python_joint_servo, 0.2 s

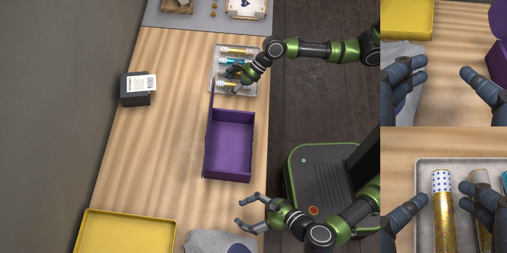R joints 5 -5 100 34 -60 68, 582 -235 42, 64 -24 -73, -17 -97 17, 38, tips 0 -28 145, 12 27 147, -12 27 147. L joints 33 2 98 68 -94 29, 585 321 141, 84 -20 -50, -23 -97 0, 40, tips 0 29 146, 12 -28 147, -12 -28 147. Torso joints 665. Base. Camera 717 606 1186, 1 -49 -87, -100 2 -3
right.servo_j([0.084, -0.091, 1.738, 0.601, -1.043, 1.180])
right.gripper.move(0.038)
right.move_thumb(0.000, -0.028, 0.145)
right.move_index(0.012, 0.027, 0.147)
right.move_middle(-0.012, 0.027, 0.147)
left.servo_j([0.572, 0.032, 1.704, 1.183, -1.635, 0.503])
left.gripper.move(0.040)
left.move_thumb(0.000, 0.029, 0.146)
left.move_index(0.012, -0.028, 0.147)
left.move_middle(-0.012, -0.028, 0.147)
torso.move(0.665)
base.move(0.000, 0.000, 0.000)

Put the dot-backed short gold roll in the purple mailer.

right.servo_j([0.084, -0.090, 1.694, 0.615, -1.008, 1.153])
right.move_thumb(0.000, -0.028, 0.146)
left.move_thumb(0.000, 0.030, 0.146)
